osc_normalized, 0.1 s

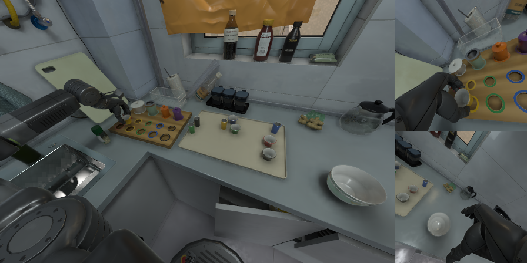R 442 -254 1055, 0 0 -100, 100 0 0, 96, tips 15 -12 123, 21 106 124, 4 106 125, -13 107 122, -28 104 102. L 375 638 895, 0 0 -100, -82 -57 0, 37, tips 15 -21 124, 24 -74 125, 6 -73 125, -10 -43 56, -22 -42 51. Base. Head 32 37. Camera 144 47 1273, 58 42 -70, 52 -85 -8

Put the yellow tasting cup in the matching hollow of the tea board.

[0.000, 0.000, 0.000, 0.000, 0.000, 0.000, -1.00, 0.000, 0.000, 0.000, 0.000, 0.000, 0.000, 0.000, 0.000, 0.000, 0.000, 0.000, 0.000, 0.000, 0.000, 0.000, -0.001, 0.006, -0.042, -0.004, -0.001, 0.006, 0.54, 0.000, 0.000, 0.000, 0.000, 0.000, 0.000, 0.000, 0.000, 0.000, 0.000, 0.000, 0.000, 0.000, 0.000, 0.000, 0.000, 0.000, 0.000, 0.000, 0.000]
